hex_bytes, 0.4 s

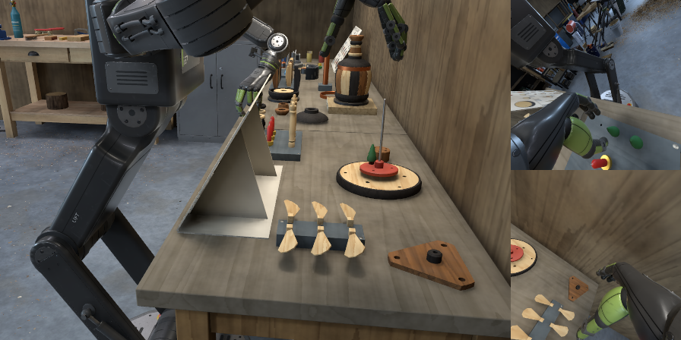R 179 89 789, 0 100 0, 99 0 -12, 96, tips 15 -12 123, 21 106 124, 4 106 125, -13 107 122, -28 104 102. L -14 347 1408, 0 100 0, 74 0 67, 43, tips 15 -18 124, 24 -76 126, 7 -76 126, -10 -40 66, -21 -39 59. Base. Camera 464, 0 36 93, 100 -1 0

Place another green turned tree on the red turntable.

80380580280080080000080080080080080080080080080080080080080080080080F7FE8E28127F68998BD800800800800800800800800800800800800800800800800800800
